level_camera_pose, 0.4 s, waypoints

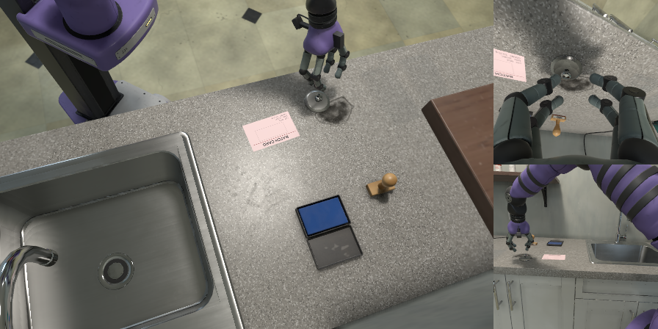R 235 719 526, 25 93 -28, 74 0 68, 39, tips 18 -28 146, 18 28 147, -18 28 147, -18 -28 147. Camera 1705, 5 93 37, 100 -6 0
R559680382525593472574500568039t500500500i500500500m500500500r500500500

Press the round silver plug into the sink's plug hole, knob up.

R559680380525593472574500568040t500499499
